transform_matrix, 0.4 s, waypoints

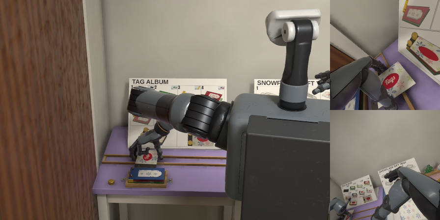R 490 -92 1213, 12 86 -50, 99 -15 -1, 96, tips 17 -13 122, 29 106 123, 6 107 125, -18 107 121. L 559 523 823, 0 2 -100, 16 -99 -2, 94, tips 16 9 123, 29 -102 125, 6 -102 125, -13 -41 67. Base. Camera -1015 39 1787, 88 23 -42, 25 -97 -1
right matrix: 0.080 0.989 0.124 0.490 0.497 -0.147 0.855 -0.092 0.864 -0.007 -0.503 1.213; gripper: 0.096; thumb: 0.017 -0.013 0.122; index: 0.029 0.106 0.123; middle: 0.006 0.107 0.125; ring: -0.018 0.107 0.121
left matrix: 0.987 0.159 -0.004 0.559 0.159 -0.987 0.016 0.523 -0.001 -0.016 -1.000 0.823; gripper: 0.094; thumb: 0.016 0.009 0.123; index: 0.029 -0.102 0.125; middle: 0.006 -0.102 0.125; ring: -0.013 -0.041 0.067
base: 0.000 0.000 0.000

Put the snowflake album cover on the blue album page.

left matrix: 0.987 0.159 -0.003 0.559 0.159 -0.987 0.016 0.522 0.000 -0.016 -1.000 0.819; thumb: 0.017 0.009 0.124; index: 0.028 -0.102 0.125; middle: 0.006 -0.102 0.124; ring: -0.013 -0.040 0.066
